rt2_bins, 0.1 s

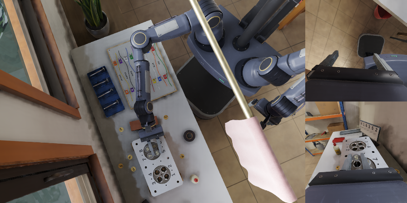R 686 66 160, 46 82 -35, 87 -49 0, 26. L 232 290 214, 0 0 -100, 0 -100 0, 110. Base. Camera 690 42 1365, -14 -13 -98, -69 72 0

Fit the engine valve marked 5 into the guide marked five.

0 128 129 126 128 128 128 254 128 128 128 128 128 128 0 128 128 128
